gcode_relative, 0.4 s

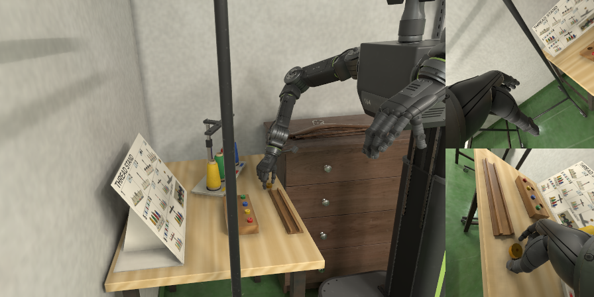R 415 -215 15, 0 0 -100, 74 67 0, 30, tips 13 11 104, 13 70 105, 5 37 63, -9 34 56, -18 33 49. L 370 422 397, 0 0 -100, -100 0 0, 81, tips 13 10 103, 18 -89 104, 3 -89 105, -11 -90 102, -24 -88 86. Base. Camera 725 894 605, -11 -93 -35, -99 14 -6

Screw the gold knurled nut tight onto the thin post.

T1 G91 G1 X0.0 Y0.0 Z0.0 A0.0 B0.0 C0.0 S16.6
T1 M100 (thumb) -0.1 2.4 -0.5
T1 M100 (index) 0.0 -3.8 -0.5
T1 M100 (middle) -0.1 0.3 -1.3
T1 M100 (ring) 0.0 0.0 -1.0
